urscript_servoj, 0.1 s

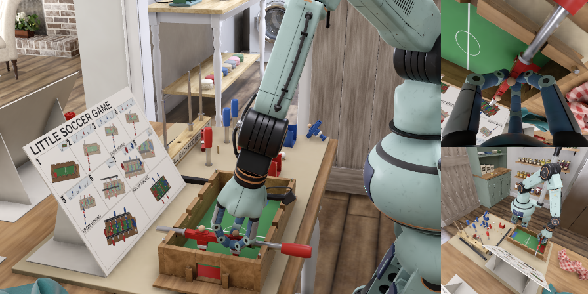R joints -53 44 106 -42 29 4, 352 372 83, 26 -9 -96, 9 99 -7, 7, tips 0 -19 146, 8 5 143, -3 5 145. Torso joints 315. Base. Camera 125 1243 661, 25 -89 -39, -96 -26 -2
servoj([-0.9199, 0.7645, 1.8454, -0.7348, 0.5029, 0.0756])
rq_move(243)
set_thumb([0.000, -0.019, 0.146])
set_index([0.008, 0.005, 0.143])
set_middle([-0.003, 0.005, 0.145])
set_torso([0.315])
set_base([0.000, 0.000, 0.0000])

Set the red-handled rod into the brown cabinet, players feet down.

servoj([-0.9191, 0.7681, 1.8486, -0.7452, 0.4991, 0.0856])
rq_move(240)
set_thumb([0.000, 0.002, 0.135])
set_index([-0.010, -0.006, 0.130])
set_middle([0.019, -0.011, 0.126])
set_base([0.000, 0.000, -0.0001])
